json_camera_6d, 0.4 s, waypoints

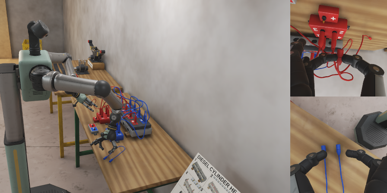R -262 360 1605, -29 96 2, -87 -27 41, 39, tips 0 -34 132, 23 102 129, 0 22 131, -23 103 129. L -453 66 2050, 60 51 62, -49 -38 79, 7, tips 0 15 128, 23 -78 145, 0 -9 131, -23 -78 145. Base. Camera 1026, 9 -92 -38
{"right": {"position": [-0.262, 0.360, 1.605], "rotation": [-0.396, -0.099, -0.913, -0.872, -0.271, 0.408], "gripper": 0.039, "thumb": [0.000, -0.034, 0.132], "index": [0.023, 0.102, 0.129], "middle": [0.000, 0.022, 0.131], "ring": [-0.023, 0.103, 0.129]}, "left": {"position": [-0.453, 0.066, 2.050], "rotation": [-0.637, 0.770, -0.027, -0.489, -0.377, 0.787], "gripper": 0.007, "thumb": [0.000, 0.015, 0.128], "index": [0.023, -0.078, 0.145], "middle": [0.000, -0.009, 0.131], "ring": [-0.023, -0.078, 0.145]}, "base": [0.000, 0.000, 0.000]}

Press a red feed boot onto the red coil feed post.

{"right": {"position": [-0.265, 0.383, 1.613], "rotation": [-0.396, -0.098, -0.913, -0.873, -0.270, 0.407], "gripper": 0.027, "thumb": [0.000, -0.023, 0.129], "index": [0.023, 0.102, 0.129], "middle": [0.000, 0.021, 0.131], "ring": [-0.023, 0.102, 0.130]}, "left": {"position": [-0.394, 0.107, 2.036], "rotation": [-0.497, 0.868, -0.001, -0.620, -0.355, 0.700], "gripper": 0.000, "thumb": [0.000, 0.000, 0.119], "index": [0.023, -0.078, 0.145], "middle": [0.000, 0.016, 0.112], "ring": [-0.023, -0.078, 0.145]}, "base": [0.000, 0.000, 0.000]}
